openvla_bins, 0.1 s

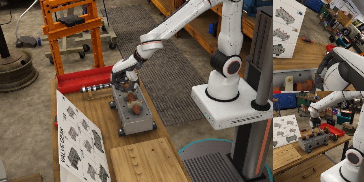R -52 1 1441, 7 82 56, -92 -16 35, 0, tips 24 54 155, 26 78 157, 9 63 89, -14 61 80, -31 60 73. Base. Camera 958, -5 -83 -56

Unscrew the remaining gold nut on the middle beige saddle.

128 128 128 127 112 117 0 128 128 128 128 128 128 128 128 128 128 128 128 128 128 128 128 128 128
